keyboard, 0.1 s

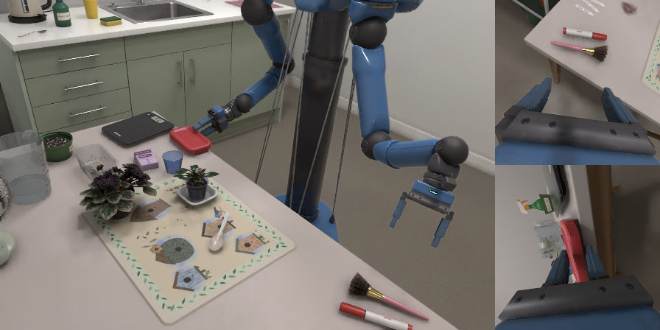R -153 738 1388, -76 32 -56, 25 95 19, 34. L 449 652 748, -38 78 -49, -87 -11 49, 94. Camera 760, 3 54 84, 100 -5 0

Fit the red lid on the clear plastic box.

R> x4
